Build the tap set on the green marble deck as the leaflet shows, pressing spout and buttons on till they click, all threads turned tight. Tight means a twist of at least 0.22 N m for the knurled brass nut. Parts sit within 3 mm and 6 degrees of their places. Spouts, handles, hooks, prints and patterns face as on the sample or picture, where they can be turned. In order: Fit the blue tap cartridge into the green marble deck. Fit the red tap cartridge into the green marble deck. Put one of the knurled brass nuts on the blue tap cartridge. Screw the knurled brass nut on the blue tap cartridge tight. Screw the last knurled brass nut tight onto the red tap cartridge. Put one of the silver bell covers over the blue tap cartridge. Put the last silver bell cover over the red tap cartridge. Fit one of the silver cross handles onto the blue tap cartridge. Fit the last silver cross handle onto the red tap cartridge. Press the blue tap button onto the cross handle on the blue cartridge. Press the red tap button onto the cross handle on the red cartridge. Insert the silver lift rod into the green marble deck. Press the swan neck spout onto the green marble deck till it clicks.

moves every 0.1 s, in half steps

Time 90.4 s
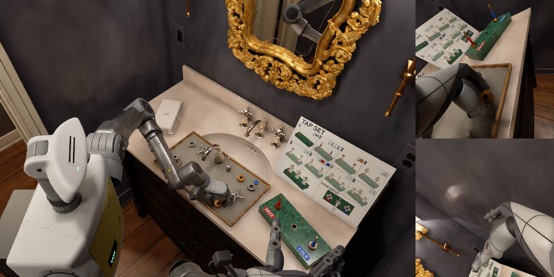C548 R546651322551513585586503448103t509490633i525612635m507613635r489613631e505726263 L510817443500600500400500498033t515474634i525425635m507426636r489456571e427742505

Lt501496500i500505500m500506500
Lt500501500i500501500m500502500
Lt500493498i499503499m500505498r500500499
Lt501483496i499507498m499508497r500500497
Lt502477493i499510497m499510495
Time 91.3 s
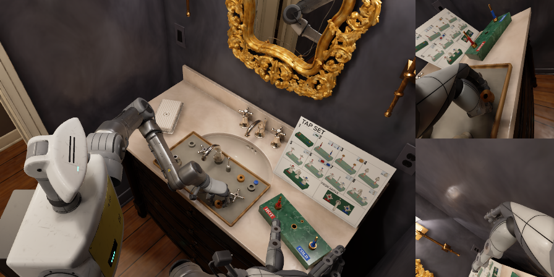C548 R546651322551513585586503448103t509490633i525612635m507613635r489613631e505726263 L510817443500600500400500498027t515471634i526428635m506428635r489456567e427742505

L498494499t501479494r500499497
L502478499500498500500t501479494r500499497e513486506
L510460501500496500500t501479494r500499497e520476508
L530442505500490500500t501479494e533474508
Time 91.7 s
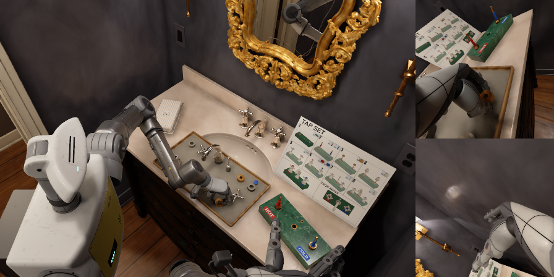C548 R546650322551513585586503448103t509490633i525612635m507613635r489613631e505726263 L511813443500600500400500496027t515471634i526428635m507428635r489455562e429739506

L548428506500484500500t501479494r500499498
L560420508500480500500t501479494
L567416506500478500500t501479494r500498499
L570420498500478500500t501479494
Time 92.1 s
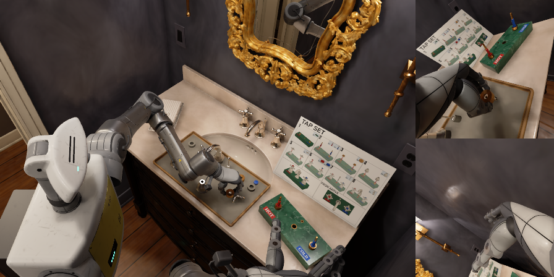C548 R546651322551514585585503448103t509490633i525612635m507613635r489613631e505726263 L524797445500600500402500482027t515471634i526428635m507429635r489454560e439734506

L574428489500478500500t501479494e582500477
L581440475502476501500t501479494e595516462
L584452459502474499500t501479494e605530444
L585468447502474499500t501479494e608538428
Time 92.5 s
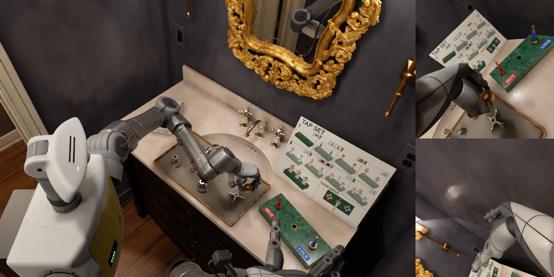C548 R546650322551514585585502448103t509490633i525612635m507613635r489613631e505726263 L542784440500600500406500465027t515471634i526428635m507429635r489453560e458737498

L582482437500474500500t501479494e605538417
L578492430500476500500t501479494e601534409
L575498427501478498500t501479494e594528405
L575500427502478499500t501479494e587520401
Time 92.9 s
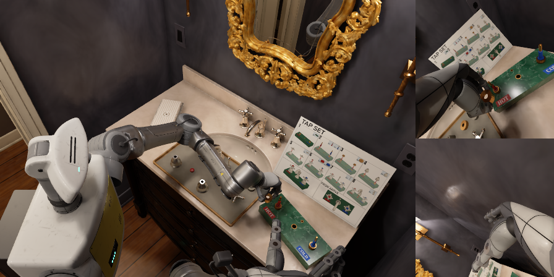C548 R546651322551514585585503448103t509490633i525612635m507613635r489613631e505726263 L557782428499600500413499450027t515471634i526428635m507429635r489453560e479744480

L575502427502478499500t501479494e582512397
L575502427501480498500t501479494e574506395
L575504425501478498500t501479494e569500391
L575504427501478496500t501479494i498511497e564490388
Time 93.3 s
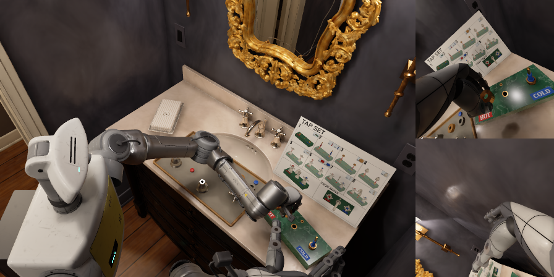C548 R546651321551513585585503448103t509490633i525612635m507613635r489613631e505726263 L576783410499600500424499435027t515471634i526428635m507429635r489453560e496745458

L574504429501478496500t501479494m500510497e558482384
L574502429499480498500t501479494
L569504431499480498500t501479494
L556502446501484498500t501479494
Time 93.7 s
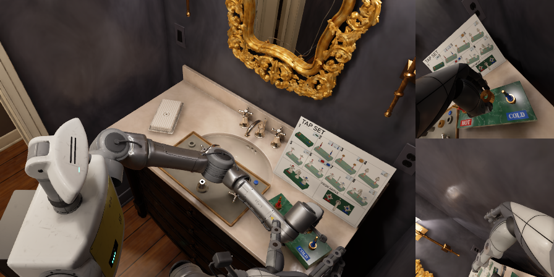C548 R546651321551513585585503448103t509490633i525612635m507613635r489613631e505726263 L591784397499600500434499425027t515471634i526428635m507428636r489453560e507740433

L538502464501488496500t501479494
L520500483t501479494
Lt501479494
Lt501479494
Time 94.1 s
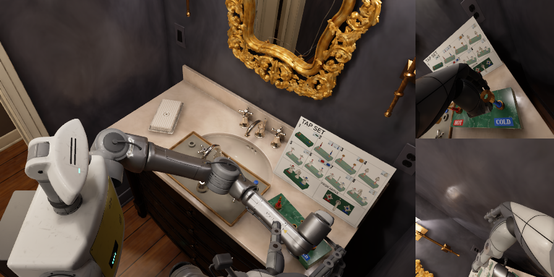C548 R546651321551513585586503448103t509490633i525612635m507613635r489613631e505726263 L599784389500600501439500420027t515471634i526428635m507428636r489453560e510737422

Lt501479494
Lt501479494
Lt501479494
L497500503t501479494
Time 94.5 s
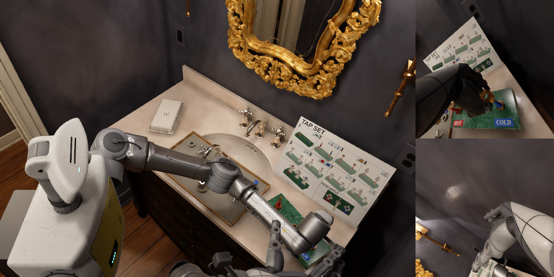C548 R546651321551513585586503448103t509490633i525612635m507613635r489613631e505726263 L599784390500600500439501421027t515471634i526428635m507428636r489453560e510737422

L496498505t501479494
Lt501479494
Lt501479494
Lt501479494
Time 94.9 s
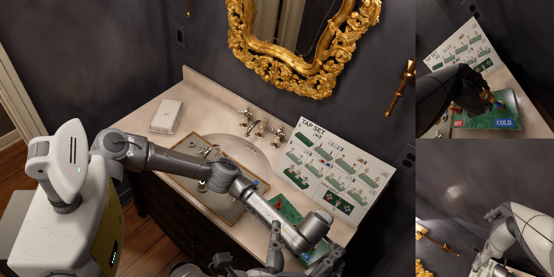C548 R546651321551513585586503448103t509490633i525612635m507613635r489613631e505726263 L599785390500600500439501421027t515471634i526428635m507428636r489453560e510737423

Lt501479494
L496500501t501479494
L496504501499498502500t501479494
L496506501t501479494
L496504501t501479494
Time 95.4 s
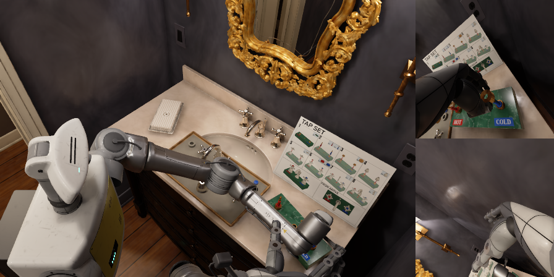C548 R546651321551513585586503448103t509490633i525612635m507613635r489613631e505726263 L598786390499600500440500420027t515471634i526428635m507428636r489453560e510737422

L496510501t501479494
L496522501t501479494
L496530501t501479494
L498534501t501479494
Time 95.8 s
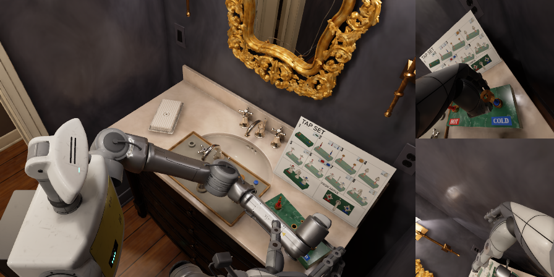C548 R546651321551513585586503448103t509490633i525612635m507613635r489613631e505726263 L598790390499600500440500420027t515471634i526428635m507428636r489453560e509739421

L498534501t501479494m499511496
L497532503t501479494
L498530501t501479494
L498530501t501479494
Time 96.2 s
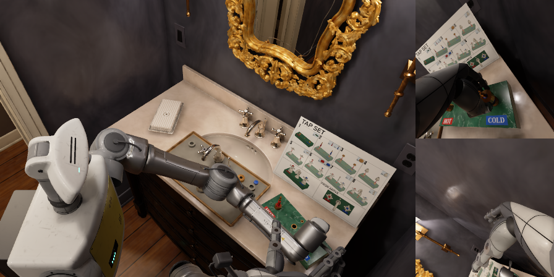C548 R546651321551513585586503448103t509490633i525612635m507613635r489613631e505726263 L599799390499600500440500420027t515471634i526428635m507429636r489453560e508741418

L498528501t501479494e498500487
L496522501t501479494
L498512501t501479494
L498508501t501479494
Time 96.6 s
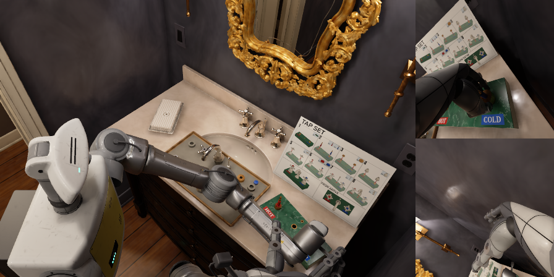C548 R546651321551513585586503448103t509490633i525612635m507613635r489613631e505726263 L599804390499600500440500420027t515471634i526428635m507429636r489453560e507742417

L496504501t501479494
Lt501479494
Lt500479494
Lt500479494
L496498501t500479494
L496498501498526499500t500482495i499510497m500509496
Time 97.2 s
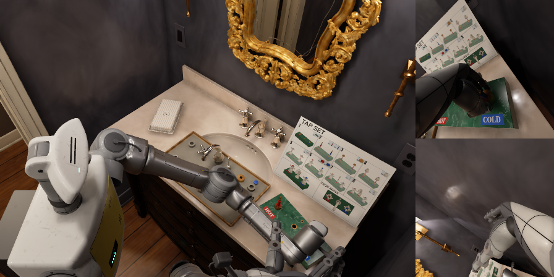C548 R546651321551513585586503448103t509490633i525612635m507613635r489613631e505726263 L599804390500600500440500420027t515471634i526428635m507429636r489453560e507743417

L498498501498568499500t500484496i499509498m500508497
L497496503498600499500t499486496i499508498
L495496503500610500500t499487497m500507498e486488613
L495498503500612500500t499487497
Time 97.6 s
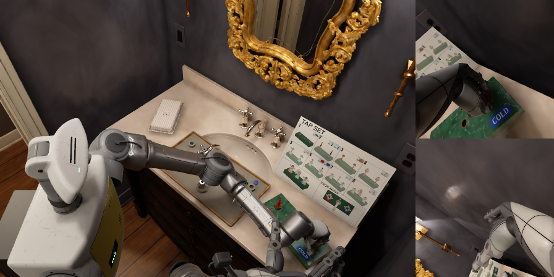C548 R546651322551513585586503448103t509490633i525612635m507613635r489613631e505726263 L599804390500600501404500471028t515471634i526428635m507428636r489453560e504744438

L495498503498612501500t499488497i499507498m500507498
L497498503498604501500t499488497
L497498503498592499500t499489497e519442527
L497498503498582499500t499489498m500506498
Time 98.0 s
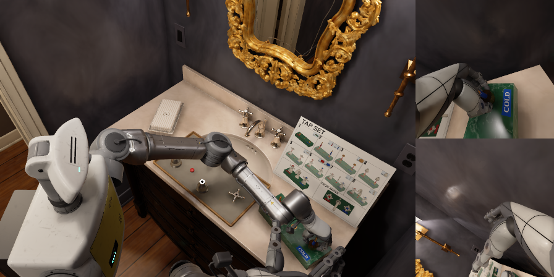C548 R546651321551513585586503448103t509490633i525612635m507613635r489613631e505726263 L599804390500600502411499546028t515472634i526428635m507428636r489453560e505734451

L498498506498576501500t499489498
L498496506499574502500t499489498
L499496504500572500500t499490498i499507499
L498498501498550501500t499496499i499503499m500503499
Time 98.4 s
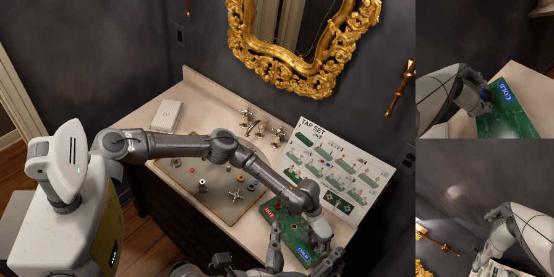C548 R545651321551513585585503448103t509490633i525612635m507613635r489613631e505726263 L599804390501600501449499586028t515471634i526427635m507428636r489453560e510727445

L498496501498516501500t500500499i499500500m500499500
L497496503502476501500t500500499i500499500
L496498507502444501500t500500499i500499500
L493498502500430500500t500501500i500499500m500499500e478526539
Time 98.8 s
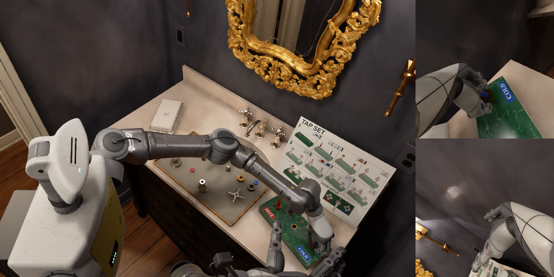C548 R546651321551513585586503448103t509490633i525612635m507613635r489613631e505726263 L599804391500600501439499579031t515473634i526425636m507426636r489453560e509726448

L492498498498422499500t500502501i500499500m500498500e464572516
L494498498499414498500t499503501i500497500m500497500e461592490
L498498499501406498500m500497499
L498500499501396498500t500501500i500499500
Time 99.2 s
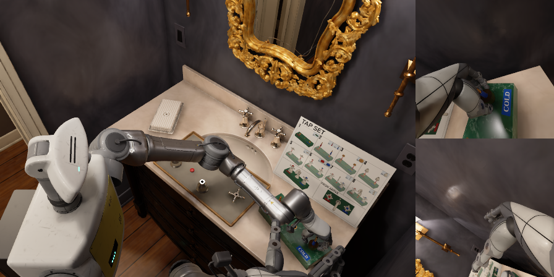C548 R545650322551513585586502448103t509490633i525612635m507613635r489613631e505726263 L598804390499600500404499529037t514475634i526423636m507423636r489453560e502742448

L499500498501390498500m500499500r500501502
L499498498502388499500r500503506
L498498499502388499500t501496500i500503500m500503500r500503511e518508378
L498498499502388499500t501495500i500506500m500506500r500502509
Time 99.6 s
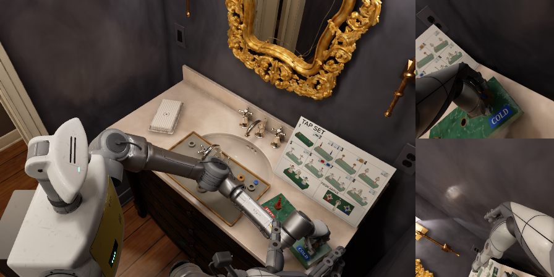C548 R546651321551513585586503448103t509490633i525612635m507613635r489613631e505726263 L599804390500600499413499450036t514475634i526423636m507423636r489456566e503749430

L496498501504406501500t501495500
Lt500500499i500506500m500505500
L493498502502508501500t500496499i499501499m500501499
L494498505500560500500t500493498i499503499m500504498r500500498e492516575
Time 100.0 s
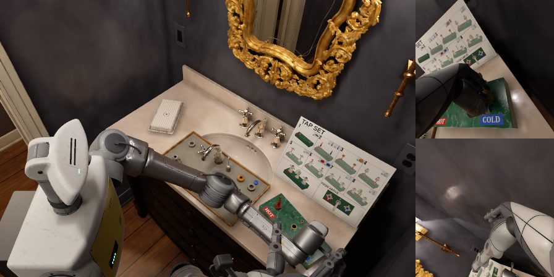C548 R546651320551513585586503448103t509490633i525612635m507613635r489613631e505726263 L599804390500600500436499423030t515473634i526428636m507426636r489456571e505747416

L494498505500596500500t501488497i499505498m500505497r500500497
L494498505500608500500t501489498r500500497
L496498505500610500500t500490498r500500497e490482601
L497498503498612499500t500490498r500500497
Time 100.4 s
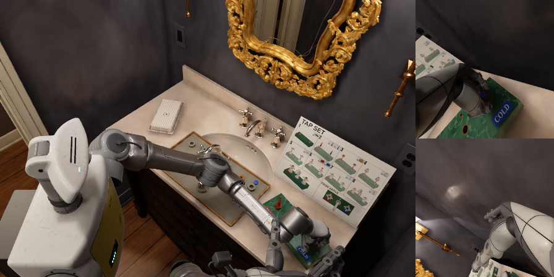C548 R545650321551513585586503448103t509490633i525612635m507613635r489613631e505726263 L598804390499600501401499488028t515471634i526428635m507426635r489456568e502748440

L497498503498608499500t500490498i499506499m500506499r500500497
L499498504498598501500t500491498r500500497
L498498506498592501500t500491498r500499497
L500498506498586501500t500491498r500499497
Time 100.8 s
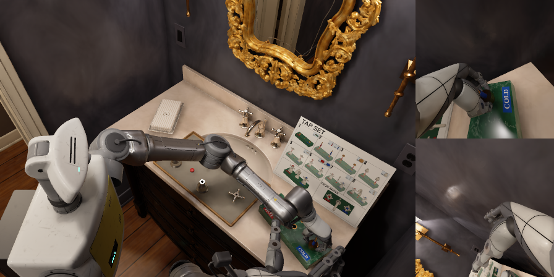C548 R545650321551513585586503448103t509490633i525612635m507613635r489613631e505726263 L598804390499600501414499552028t515471634i526428635m507426635r489456565e504737450

L501498504500580500500t500491498r500499497
L501496504498572499500t500493499i499505499m500504499
L499496502498542501500t500497500i500501500m500501500r500500501
L498498501498504501500t500500499i500499500m500499500
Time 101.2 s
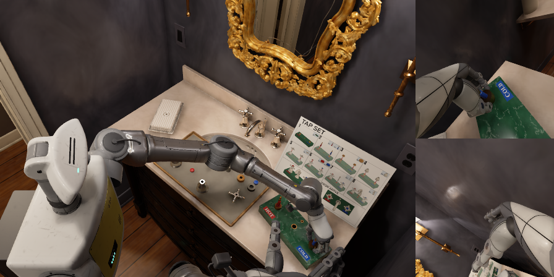C548 R545651321551513585585503448103t509490633i525612635m507613635r489613631e505726263 L598804390500600500455500590028t515472634i526428636m507427635r489455562e509731442

L499498504500464500500t500500499
L496498505502436501500i500498500m500498500e480520540
L494498500500422500500t500501500e468554524
L494496498498412499500t500503501i499498500m500497500e463574499
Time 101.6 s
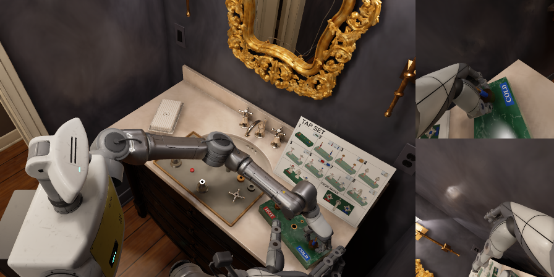C548 R546651322551513585586503448103t509490633i525612635m507613635r489613631e505726263 L598804391499600501425499566032t515472633i527425636m507424636r489455563e505736449

L497498497499404498500
L499498498501398498500t500501500
L499500498501392498500i500499500r500501502
L499500498502388499500t500501500r500501505
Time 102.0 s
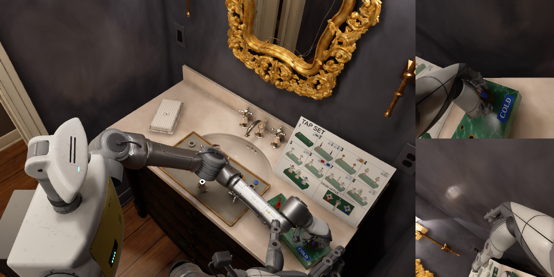C548 R546651321551513585586503448103t509490633i525612635m507613635r489613631e505726263 L598804390499600499400499497036t515474634i526423636m507422636r489455564e500749441

L498500499502388501500t500500501i500503500m499502500r500501508e519508384
L498498499502388501500t500497501i500507500m499506500
L498498499504394501500t501496500
L494498498504434501500t500499500i500506500m500506500
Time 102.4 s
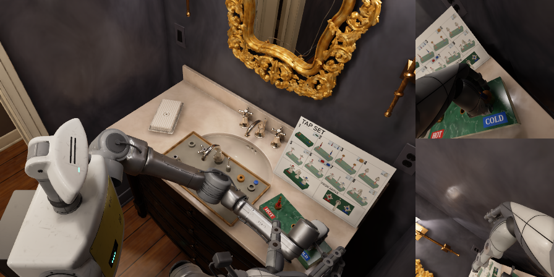C548 R546651321551513585585503448103t509490633i525612635m507613635r489613631e505726263 L599804390500600498433499425031t514474635i526428636m506427636r489456571e504748416

L492498500504486501500t501495499i500502499m500501499
L493500504502542501500t501492498i499504498m500504498r500500498
L493498504500586500500t501488497i499506498m500506497r500500497e484524602
L494498506500606500500t501489497r500500497
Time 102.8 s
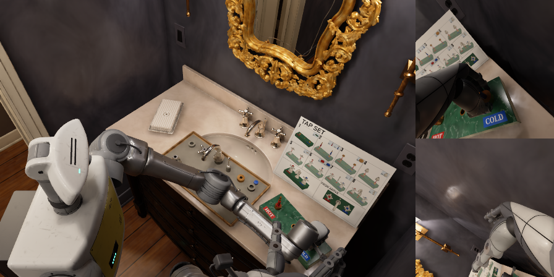C548 R546651321551513585586503448103t509490633i525612635m507613635r489613631e505726263 L599804389500600500418500442028t515472634i526429635m506426636r489456570e502751424

L494498506500610500500t501489498r500500497e488494609
L496498505500612500500t500490498r500500497e496476597
L496498505499610502500t500490498i499507498r500500497
L498498508498604501500t500490498r500500497
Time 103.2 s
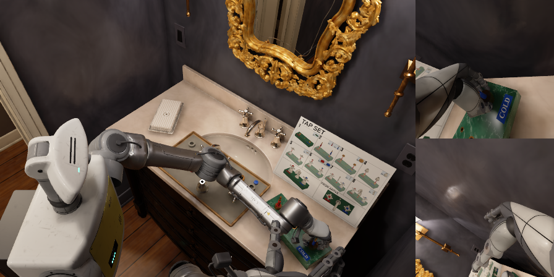C548 R545651321551513585586503448103t509490633i525612635m507613635r489613631e505726263 L598804389499600502402499520028t515471634i526429636m507426635r489456566e500747445

L498498508498598501500t500490498r500499497
L498498508498592501500t500490497r500499497
L500498506498584501500t500490497r500499497e542440467
L502498507498580499500t500490497
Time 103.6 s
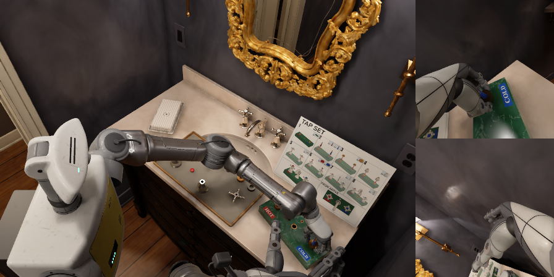C548 R545651321551513585585503448103t509490633i525612635m507613635r489613631e505726263 L598804390500600501437499578028t515471634i526429635m507426635r489455562e506735447

L501496504498556499500t500490498r500499498
Lt500490498
Lt500490498r500498499
L501496504500500500500t500489498
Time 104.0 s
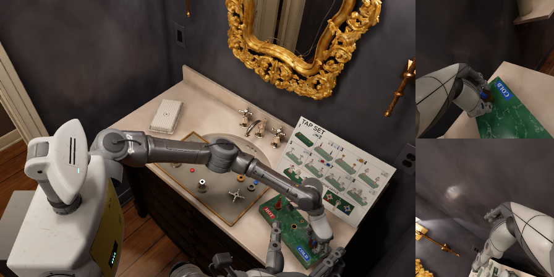C548 R546651321551513585586503448103t509490633i525612635m507613635r489613631e505726263 L598804390500600500458500591028t515471634i526429635m507427635r489454560e510732441

Lt500489498
Lt500489498
Lt500491498i499505499m500505499
L499496504500496500500t500496499i499502499m500502499
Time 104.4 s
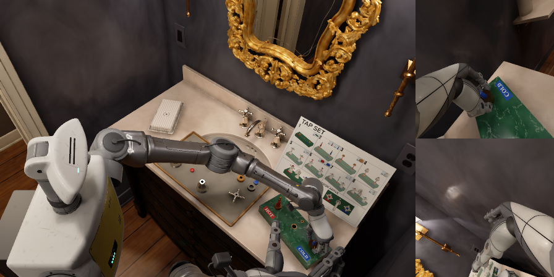C548 R545651321551513585586503448103t509490633i525612635m507613635r489613631e505726263 L598804390500600500458500591028t515472634i526429635m507427635r489453560e510732440

L499496504500490500500t500500499i500499500m500499500
L500498506500466500500t500501500
L499498504500438500500t500501500i500499500m500499500e473532540
L496498501500420500500t500501500e461562526
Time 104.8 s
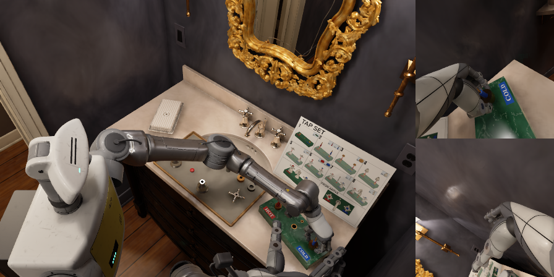C548 R546651321551513585586503448103t509490633i525612635m507613635r489613631e505726263 L599804390499600501431498573031t515473634i527426636m507425635r489453560e507734447

L496496501499410498500t500502500i499499500m500497500
L496496499499404498500t500502500
L497498497501400498500i500499500
L499500498502394499500i500500499
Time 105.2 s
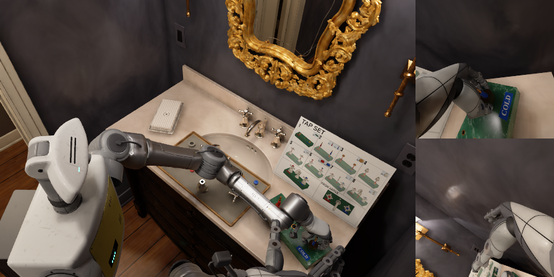C548 R545650322551513585586503448103t509490633i525612635m507613635r489613631e506726263 L598804390499600499400499510035t514475634i526425636m507423635r489453560e500748445

L499500498502388499500
L498500499502386499500i499501500m500501500r500504511
L498498499502388499500t501496500i499503500m500505500
L496498499502392501500
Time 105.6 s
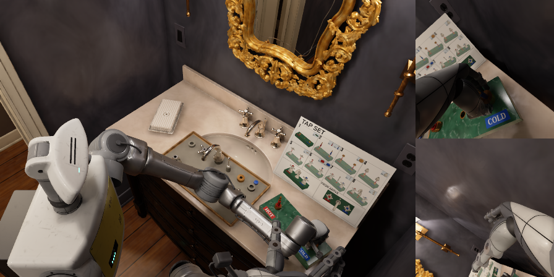C548 R546651321551513585585503448103t509490633i525612635m507613635r489613631e506726263 L599804390500600498419499441034t514475634i526426635m507424635r489457568e501752423

L494498498504428501500t500499500i500504500m500505500r500500503
L494498498504480501500t500501500i500504500m500505500
L495498503502536501500t500498500i499500500m500502499e496508541
L494500505500582500500t500493499i499502499m500504498r500500498
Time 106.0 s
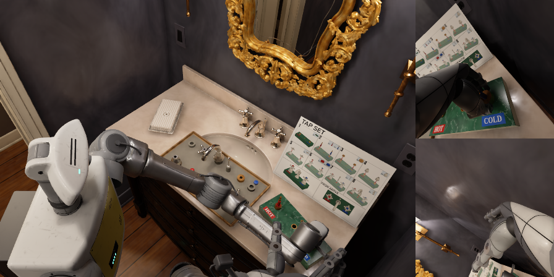C548 R546651321551513585586503448103t509490633i525612635m507613635r489613631e506726263 L599804390500600500426500433031t515474634i525427635m507427636r489457571e503750416

L494498505500606500500t501488498i499504499m500505498r500500497
L495498503500612500500t501489498i500505499r500500497e485500610
L495498503500612500500t500489498i500506499m500505499r500500497
L497498503498610501500t500490497i499507498m500506498r500500497
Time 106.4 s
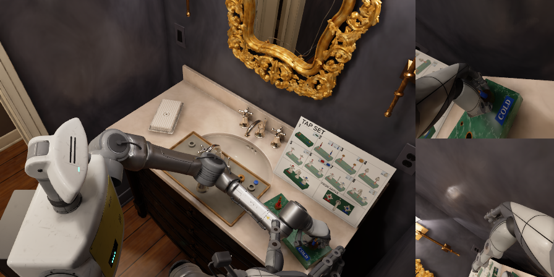C548 R545650321551513585586502448103t509490633i525612635m507613635r489613631e505726263 L598804390500600502400500498028t515471634i526427635m507427635r489457568e499751439

L498498501498606501500t500491498m500507498r500500497
L497498503498600501500t500491498r500500497
L499498504498594501500t500491498r500499497
L499498504498590501500t500490498r500499497
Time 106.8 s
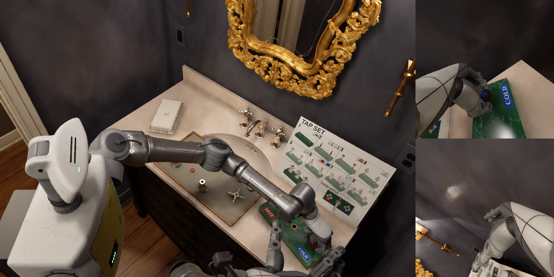C548 R546651321551513585585503448103t509490633i525612635m507613635r489613631e505726263 L599805390500600501431499573028t515471634i525427635m507428635r489456563e504740448

L499498504498582501500t500492498i500505499m500505499
L498496501498550501500t500497500i500502500m500502500r500501500
L498496501498510501500t500501500i500499500m500499500r500501502
L497498503500466500500
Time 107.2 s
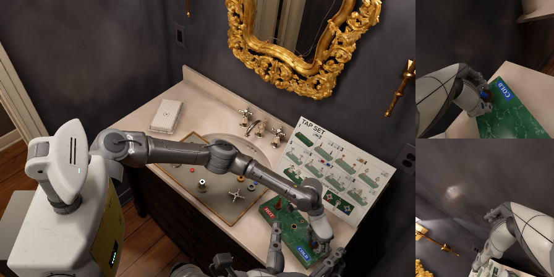C548 R546651321551513585586503448103t509490633i525612635m507613635r489613631e505726263 L599804390500600500454500589029t515473634i526427635m507428635r489457563e508734441

L495498503502432501500i499498500m500499500e469546534
L494498500500416500500t500501500m500499500e456574514
L496496501498406499500t500502500i500498500m500498500
L496498499499400498500m500498499
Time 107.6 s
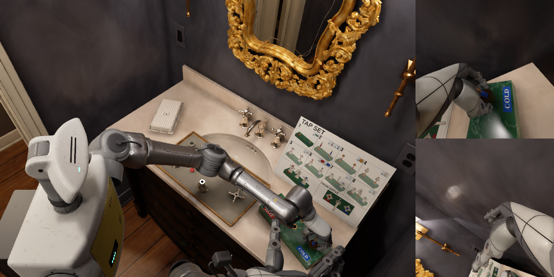C548 R545650322551513585586503448103t509490633i525612635m507613635r489613631e505726263 L598804391499600500409499541034t515474634i526423635m507424636r489457564e500746446

L497500497501394498500
L499498496501390498500t500501500
L499498498502388499500t500501500r500500503
L499498498502388499500t500498500i500502500m500501500r500500507
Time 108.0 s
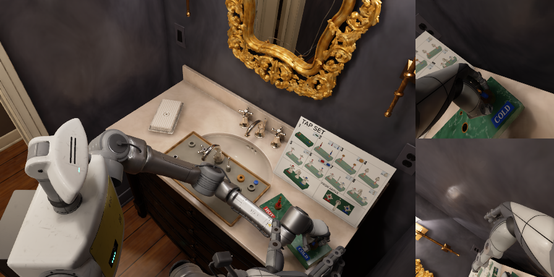C548 R546651321551513585586503448103t509490633i525612635m507613635r489613631e505726263 L598804390499600499404499473035t514475634i526423635m507423635r489457565e498755431

L499498498502388501500t501496500i500505500m500504500
L497500497504400501500
L494498498504444501500t500501500i500505500m500504500
L494498500504496501500t500501500i500504500m500501500
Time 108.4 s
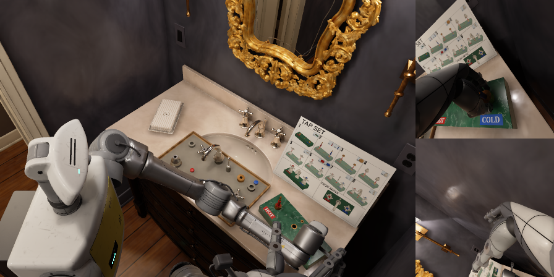C548 R546651320551513585586503448103t509490633i525612635m507613635r489613631e506726263 L599804390500600499440499420031t515474634i526428636m507426635r489457571e502750409

L494498505502552501500t500496499i499501499e490520560
L494498505500592500500t501490498i499503499m500504499r500500497
L493498504500608500500t501487497i499504498m500505498
L494498505500610500500t501489498i499505499r500500497e486502607
